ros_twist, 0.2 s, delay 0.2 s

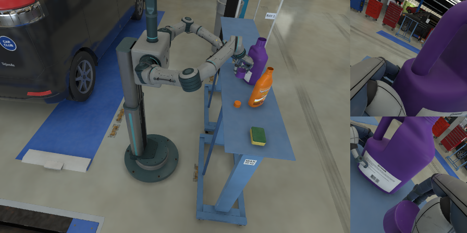R 589 9 1143, 1 -1 -100, 88 48 1, 49, tips 16 11 123, 25 74 123, 6 76 123, -8 29 64, -17 31 57. L 652 202 1061, 41 -82 -40, -90 -45 0, 79, tips 15 -3 123, 21 -98 121, 4 -96 123, -13 -94 120, -28 -102 98. Camera 373 -1104 1845, -10 68 -73, 98 19 4

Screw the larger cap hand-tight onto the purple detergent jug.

right_twist: {linear: {x: 0.008, y: -0.006, z: 0.190}, angular: {x: -0.01, y: 0.04, z: 0.69}}
right_gripper: {position: 0.034}
right_thumb: {thumb_x: 0.000, thumb_y: 0.000, thumb_z: 0.000}
right_index: {index_x: 0.000, index_y: 0.000, index_z: 0.000}
right_middle: {middle_x: 0.000, middle_y: 0.000, middle_z: 0.000}
right_ring: {ring_x: 0.000, ring_y: 0.000, ring_z: 0.000}
right_little: {little_x: 0.000, little_y: 0.000, little_z: 0.000}
left_twist: {linear: {x: -0.011, y: -0.020, z: 0.000}, angular: {x: -0.01, y: 0.00, z: -0.04}}
left_gripper: {position: 0.064}
left_thumb: {thumb_x: 0.000, thumb_y: 0.000, thumb_z: 0.000}
left_index: {index_x: 0.000, index_y: 0.000, index_z: 0.000}
left_middle: {middle_x: 0.000, middle_y: 0.000, middle_z: 0.000}
left_ring: {ring_x: 0.000, ring_y: 0.000, ring_z: 0.000}
left_little: {little_x: 0.000, little_y: 0.000, little_z: 0.000}
